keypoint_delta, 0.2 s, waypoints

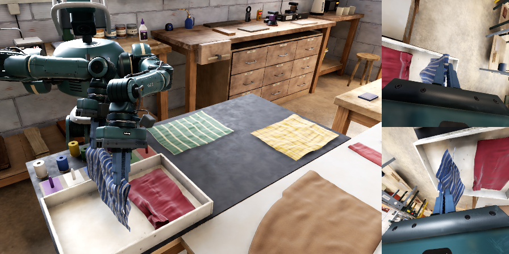R -252 435 651, -6 86 -51, 75 37 54, 2. L -155 439 512, 1 82 -57, -76 -37 -54, 8. Base. Camera 651, 1 50 87, 100 -2 0

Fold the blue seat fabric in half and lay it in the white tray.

R500500500504502502497499497 L500500500504502502497499497 B503491499
